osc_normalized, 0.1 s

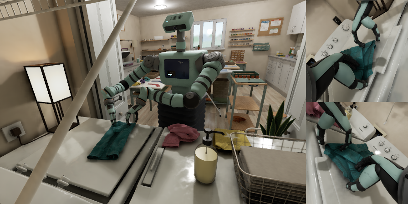R 481 -228 36, 1 16 -99, 69 72 12, 45, tips 12 10 104, 18 68 105, 4 68 105. L 426 -128 35, 12 -2 -99, -98 16 -13, 45, tips 13 -10 105, 18 -68 105, 3 -69 105. Base. Camera 1011 471 470, -75 -56 -35, -58 82 -6

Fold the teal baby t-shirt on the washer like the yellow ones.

[0.000, 0.000, -0.006, 0.000, 0.000, 0.000, -0.13, 0.000, 0.000, 0.000, 0.000, 0.000, 0.000, 0.000, 0.000, 0.000, 0.003, -0.002, -0.009, 0.000, 0.000, 0.000, -0.12, 0.000, 0.000, 0.000, 0.000, 0.000, 0.000, 0.000, 0.000, 0.000, 0.000, 0.000, 0.000]
